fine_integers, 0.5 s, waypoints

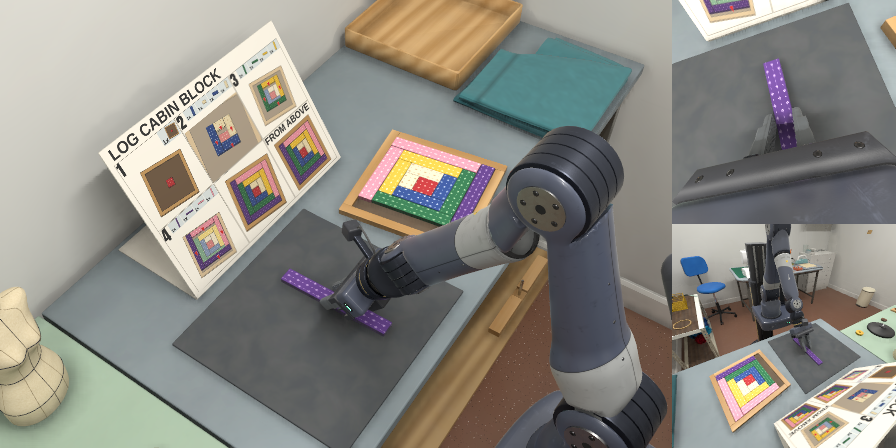R 519 15 28, 61 7 -79, 11 -99 1, 26. Base. Camera 9 586 1083, 43 -49 -75, -76 -64 -2
51889,1506,2797,-29383,-1716,-10048,2603,0,0,0

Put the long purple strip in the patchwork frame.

52003,-2689,7187,-28924,-1813,-11302,3,0,1,1
